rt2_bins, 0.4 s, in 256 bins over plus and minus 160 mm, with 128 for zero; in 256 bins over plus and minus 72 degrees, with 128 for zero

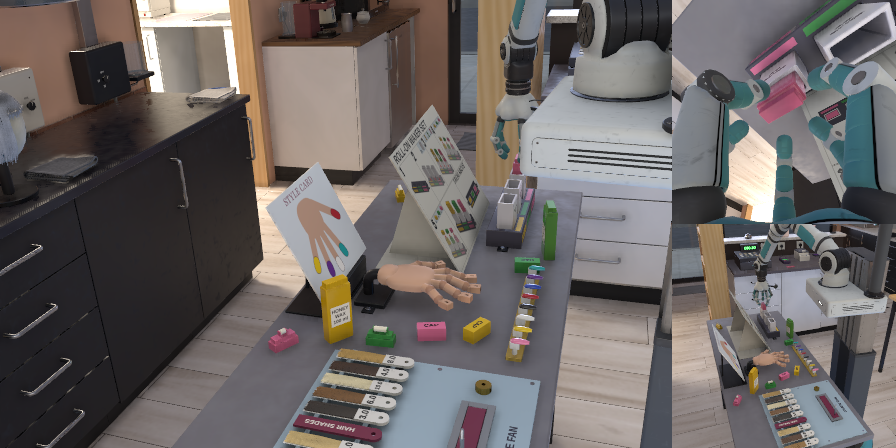R 334 -522 156, -2 -2 -100, 99 12 -2, 52, tips 0 -34 147, 45 -15 146, 20 27 147, -20 28 147, -44 -14 146. Base. Camera -51 1180 725, 43 -81 -40, -89 -45 -6

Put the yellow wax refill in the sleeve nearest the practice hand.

0 137 179 151 115 118 130 170 128 128 128 128 128 128 128 128 128 128 128 128 128 128 128 128 128 128
